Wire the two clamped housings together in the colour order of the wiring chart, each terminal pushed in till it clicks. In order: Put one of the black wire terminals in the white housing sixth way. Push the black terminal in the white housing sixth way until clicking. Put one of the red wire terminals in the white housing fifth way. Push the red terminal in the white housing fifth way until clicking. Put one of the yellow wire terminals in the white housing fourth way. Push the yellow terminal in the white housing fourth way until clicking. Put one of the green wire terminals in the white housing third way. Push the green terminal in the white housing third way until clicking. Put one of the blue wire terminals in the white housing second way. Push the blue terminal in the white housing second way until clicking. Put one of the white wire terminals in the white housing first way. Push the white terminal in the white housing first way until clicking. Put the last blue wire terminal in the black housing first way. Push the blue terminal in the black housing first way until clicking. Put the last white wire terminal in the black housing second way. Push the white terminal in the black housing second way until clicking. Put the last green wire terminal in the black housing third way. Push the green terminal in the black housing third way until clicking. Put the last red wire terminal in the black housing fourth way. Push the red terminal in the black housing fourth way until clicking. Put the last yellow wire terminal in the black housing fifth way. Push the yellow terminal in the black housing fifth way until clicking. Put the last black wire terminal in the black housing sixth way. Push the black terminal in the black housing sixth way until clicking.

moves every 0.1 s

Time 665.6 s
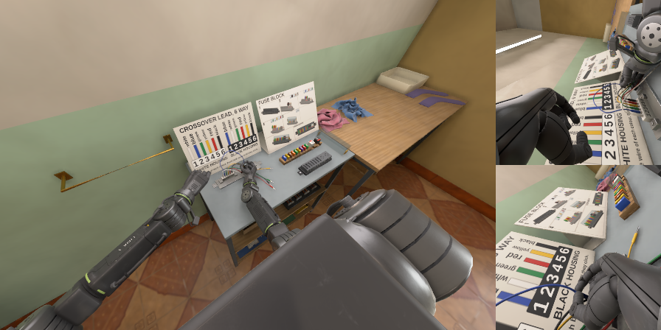C550 R495657387435491575572523565000t513534590i516546592m506538553r492536547l482535543e533626279 L457631343483563576434550444006t515474590i515447592m505463562r492466556l482467549e410605234 E466550

hold
hold
R500501499500498499500t505518487i504482486
R501501499500497497500t505516490i504484489
R501501499500492494500t504514491i503485490
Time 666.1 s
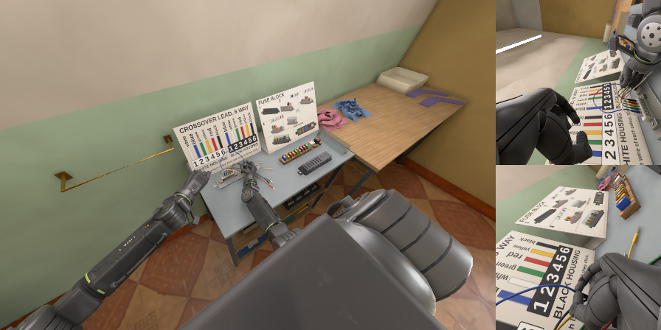C550 R495657387434492574572522566000t513534590i516545592m506538553r492536547l482535543e534626279 L457631343483563576434550444006t515474590i515447592m505463562r492466556l482467549e410605234 E466550

R502500499500487490500t504513492i503486491
R503500500500482486500t504512493i503487492
R504500500500478482500t503512493i502488492
R504500500499475480500
R503499500499473478500t502511494i502489493
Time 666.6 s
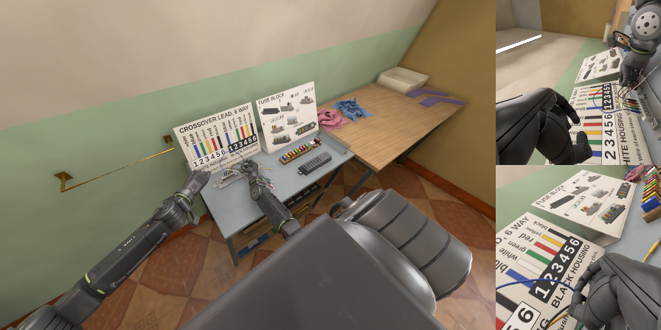C550 R495658387418505557557510581000t514533590i516545592m506538553r492536547l482535543e546626282 L457631343483563576434550444006t515474590i515447592m505463562r492466556l482467549e410605234 E466550

R503499500499474478500
R503500499499476480500
R503501498499482485500
R503502498
R502503499
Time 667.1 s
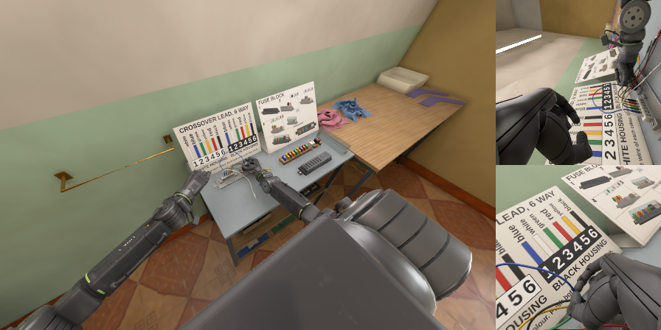C550 R495659386409526532534500594000t516533591i517546592m506538553r492536547l482535543e563620292 L457631343483563576434550444006t515474590i515447592m505463562r492466556l482467549e410605234 E466550

R501503499
R500504499
hold
R501503498
hold
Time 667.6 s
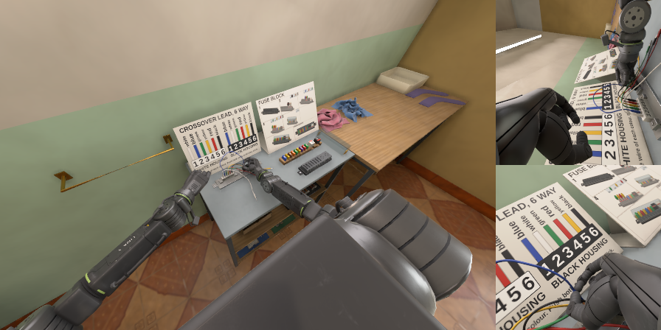C550 R495660387409528531532500595000t516533591i517545592m506538553r492536547l482535543e563619293 L457631343483563576434550444006t515474590i515447592m505463562r492466556l482467549e410605234 E466550

R501501498
hold
hold
Rt500509495i501492495
R500500499t499507496i500494496
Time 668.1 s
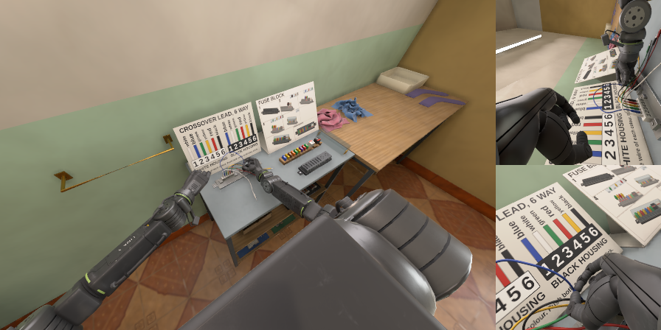C550 R495660387409528531532500595000t516533591i517545592m506538553r492536547l482535543e564619294 L457631343483563576434550444006t515474590i515447592m505463562r492466556l482467549e410605234 E466550

Rt499505497i499495497
R500499499i499496498m500500501r499500501l500500501
Rt499504498i500496498m500500502r500499502l501500502
Rm500499503r500499503l501499502
Rt499503498i500497498m500499503r500499503l501499502
